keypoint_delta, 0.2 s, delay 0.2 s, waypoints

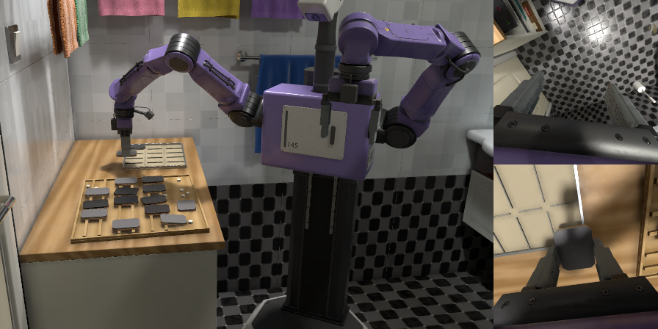R -412 527 1647, 0 100 0, 20 0 -98, 52. L 229 279 1028, 0 100 0, 92 0 -39, 94. Base. Camera 597, 1 33 95, 100 -3 0

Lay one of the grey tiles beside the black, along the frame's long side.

R489500620501500492503500508 L500500500 B500500499
